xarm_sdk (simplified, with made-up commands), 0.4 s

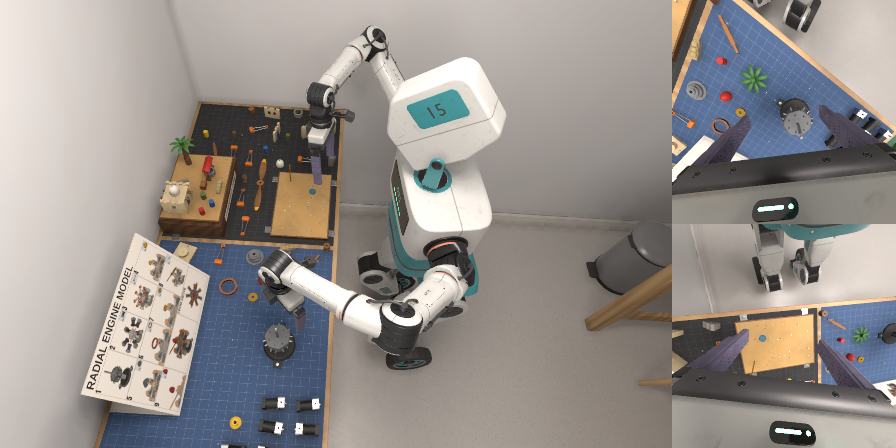R 338 -206 222, -5 18 -98, 36 92 15, 128. L 481 240 167, 0 0 -100, -59 81 0, 128. Base. Camera 426 681 1314, -8 -52 -85, -100 9 4
right.set_servo_cartesian([338.0, -205.6, 222.4, 171.6, -6.5, 159.6])
right.set_gripper_position(850)
left.set_servo_cartesian([480.5, 240.5, 167.3, -180.0, -0.1, -144.2])
left.set_gripper_position(850)
base.move(0.0, 0.0, 0.0)

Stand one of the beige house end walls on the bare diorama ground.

right.set_servo_cartesian([339.7, -225.0, 223.7, 177.1, -2.8, 154.5])
left.set_servo_cartesian([480.6, 240.4, 167.4, -179.9, -0.1, -144.2])
base.move(-0.1, 0.0, 0.0)
